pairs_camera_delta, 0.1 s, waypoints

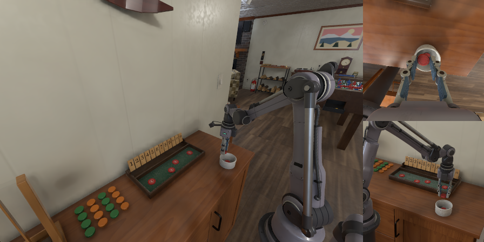R 235 156 833, -1 90 44, 56 -36 75, 30. Camera 599, 0 -90 -43

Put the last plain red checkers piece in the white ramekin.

position x=+16 y=+7 z=+0 rotation rx=-0.2 ry=+0.2 rz=-0.2 grip=-29
